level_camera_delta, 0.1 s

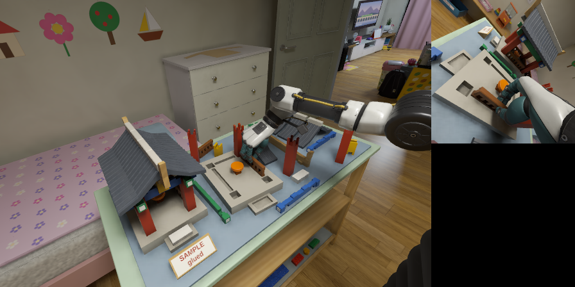R 97 464 602, -14 98 17, -89 -5 -45, 7, tips 15 34 124, 24 56 126, 7 57 125, -10 43 56, -22 42 51. Base. Camera 545, -4 55 84, 100 7 0

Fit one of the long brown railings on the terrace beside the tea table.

R500504499501500500493t502521492i497489496m499491496r500500500l501499501 B500500500
